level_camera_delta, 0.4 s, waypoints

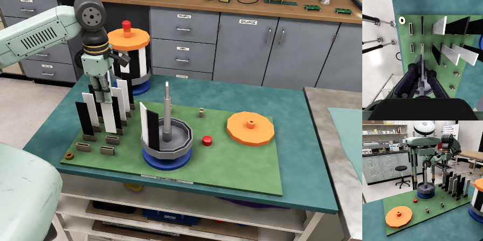R -207 488 667, -1 100 0, 16 0 99, 3. Base. Camera 693, 2 65 76, 100 -3 0

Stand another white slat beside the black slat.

R548453499500500500497
